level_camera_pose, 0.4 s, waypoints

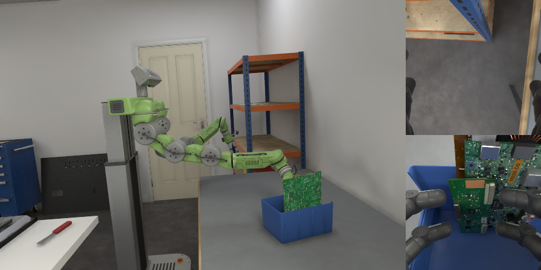R 390 439 986, 26 55 -79, -95 -1 -32, 47, tips 19 -32 131, 18 31 131, -18 30 130, -18 -31 131. L 211 401 1937, 37 91 21, 5 20 -98, 126, tips 18 74 147, 18 -74 147, -18 -74 147, -18 74 147. Camera 555, -1 14 99, 100 7 0
R597610497526555421405499468047t500500500i500500500m500500500r500500500 L553600734537591521505520402126t500500500i500500500m500500500r500500500

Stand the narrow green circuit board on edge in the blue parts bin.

R593601509526555420405498468063t499491512i500511513m500512514r500488514 L553600734536591520505520402126
